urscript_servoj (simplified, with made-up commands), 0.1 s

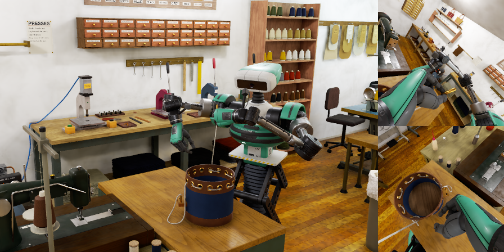R joints 107 46 -91 86 112 -79 53, 506 -113 1132, -50 45 -74, 85 6 -53, 8, tips 15 30 125, 15 63 126, 7 43 74, -10 40 66, -21 39 60. L joints 79 33 -49 86 136 -69 34, 431 -22 1304, -74 -64 -20, -66 75 4, 0, tips 15 -37 125, 16 -56 126, 7 -45 63, -10 -43 56, -22 -41 51. Torso joints 298. Base. Camera 2010 835 1708, -81 -52 -25, -54 84 2
right: servoj([1.8757, 0.8040, -1.5922, 1.5086, 1.9580, -1.3718, 0.9283])
right: rq_move(234)
right: set_thumb([0.015, 0.030, 0.125])
right: set_index([0.015, 0.063, 0.126])
right: set_middle([0.007, 0.043, 0.074])
right: set_ring([-0.010, 0.040, 0.066])
right: set_little([-0.021, 0.039, 0.060])
left: servoj([1.3864, 0.5789, -0.8610, 1.5054, 2.3791, -1.2040, 0.5850])
left: rq_move(255)
left: set_thumb([0.015, -0.037, 0.125])
left: set_index([0.016, -0.056, 0.126])
left: set_middle([0.007, -0.045, 0.063])
left: set_ring([-0.010, -0.043, 0.056])
left: set_little([-0.022, -0.041, 0.051])
set_torso([0.298])
set_base([0.000, 0.000, 0.0000])

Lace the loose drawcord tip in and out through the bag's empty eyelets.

right: servoj([1.8674, 0.8096, -1.5663, 1.4874, 1.9360, -1.3509, 0.7309])
right: rq_move(233)
right: set_ring([-0.010, 0.040, 0.065])
left: servoj([1.3163, 0.5351, -0.7698, 1.5185, 2.4960, -1.1140, 0.6336])
left: set_thumb([0.016, -0.049, 0.120])
left: set_index([0.018, -0.043, 0.122])
left: set_ring([-0.010, -0.042, 0.056])
left: set_little([-0.021, -0.041, 0.052])
set_torso([0.297])
set_base([0.000, 0.000, -0.0002])
